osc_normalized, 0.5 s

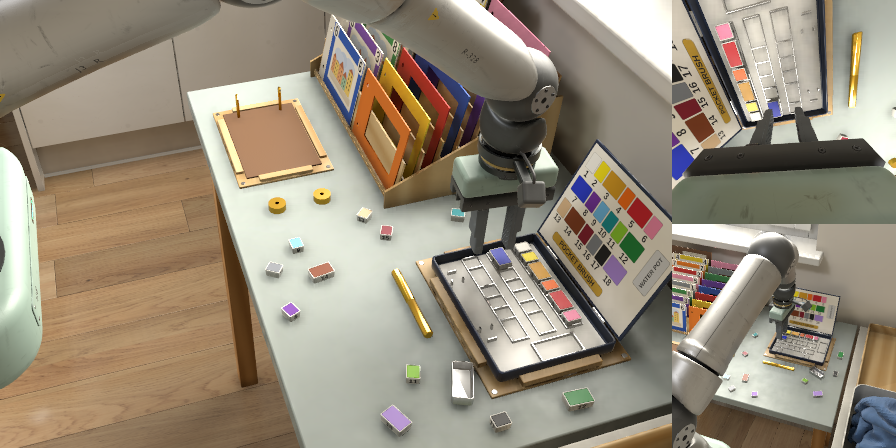R 667 -22 53, 0 0 -100, -99 11 0, 30. Base. Camera 265 -644 726, 23 71 -67, 95 -30 0

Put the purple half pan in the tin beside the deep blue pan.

[-0.596, 0.004, 0.002, 0.001, 0.004, -0.568, 0.45, 0.000, 0.000, 0.000]
